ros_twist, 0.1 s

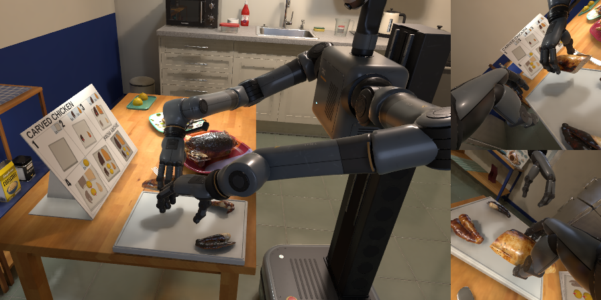R 587 167 840, 1 14 -99, 10 98 14, 70, tips 16 5 124, 28 92 125, 6 91 125, -17 91 121. L 552 352 894, 25 -12 -96, -86 43 -28, 58, tips 17 -9 124, 27 -84 125, 6 -84 125, -16 -85 121. Base. Camera 501 996 1411, -6 -88 -48, -100 4 5

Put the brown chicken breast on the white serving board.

right_twist: {linear: {x: 0.010, y: 0.083, z: -0.107}, angular: {x: -0.05, y: -0.01, z: -0.07}}
right_gripper: {position: 0.055}
right_thumb: {thumb_x: 0.000, thumb_y: 0.000, thumb_z: 0.000}
right_index: {index_x: 0.000, index_y: 0.000, index_z: 0.000}
right_middle: {middle_x: 0.000, middle_y: 0.000, middle_z: 0.000}
right_ring: {ring_x: 0.000, ring_y: 0.000, ring_z: 0.000}
left_twist: {linear: {x: 0.000, y: 0.000, z: 0.000}, angular: {x: 0.00, y: 0.00, z: 0.00}}
left_gripper: {position: 0.058}
left_thumb: {thumb_x: 0.000, thumb_y: 0.000, thumb_z: 0.000}
left_index: {index_x: 0.000, index_y: 0.000, index_z: 0.000}
left_middle: {middle_x: 0.000, middle_y: 0.000, middle_z: 0.000}
left_ring: {ring_x: 0.000, ring_y: 0.000, ring_z: 0.000}
cmd_vel: {linear: {x: 0.000, y: 0.000}, angular: {z: 0.00}}
